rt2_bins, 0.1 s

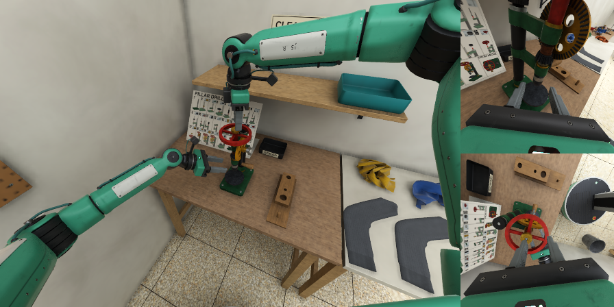R 636 -74 373, 0 0 -100, -100 3 0, 41. L 659 -16 153, 18 -89 -42, -98 -20 1, 50. Head -5 42. Camera 139 -7 692, 74 -6 -67, -9 -100 0

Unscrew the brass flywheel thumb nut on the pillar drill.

0 134 130 127 128 129 109 161 128 128 128 128 128 128 139 128 128
